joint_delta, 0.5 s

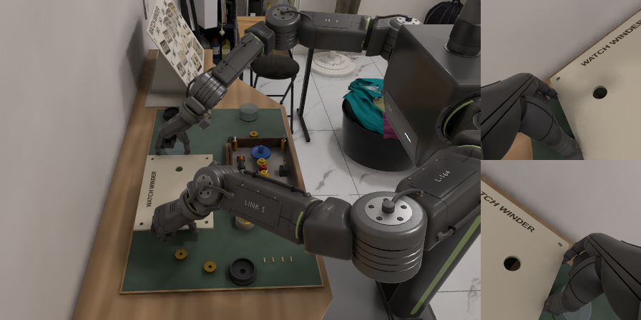R joints 91 23 -106 74 62 -50 70, 666 -66 888, 0 13 -99, 100 -1 0, 37, tips 11 6 105, 12 73 105, 5 36 62, -8 34 55, -18 33 50. L joints 90 41 -105 84 63 -47 61, 647 180 888, 0 -13 -99, -100 -1 0, 56, tips 10 7 104, 12 -85 105, 5 -37 62, -8 -34 55, -17 -33 50. Torso joints 681. Base. Camera 552 685 1539, -6 -74 -67, -100 6 3

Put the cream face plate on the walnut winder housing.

R533629494741429440607485t502509500i501491500m500500496r500500497l501501498 L529546493702412415655498t511498501i507500501m500500500l500500500 B500500500
